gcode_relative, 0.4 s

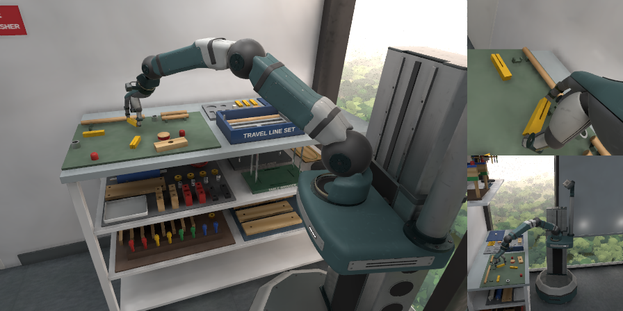R 671 -447 57, 12 10 -99, 64 -77 0, 46, tips 16 5 124, 15 88 126, 7 44 66. Base. Camera 378 573 460, -7 -87 -49, -100 8 1

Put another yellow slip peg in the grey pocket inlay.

G91 G1 X-57.2 Y-27.4 Z19.9 A-0.3 B0.7 C-3.7 S30.7
M100 (thumb) -1.4 3.1 -0.1
M100 (index) -0.8 -2.0 -0.5
M100 (middle) 0.0 1.1 -2.4
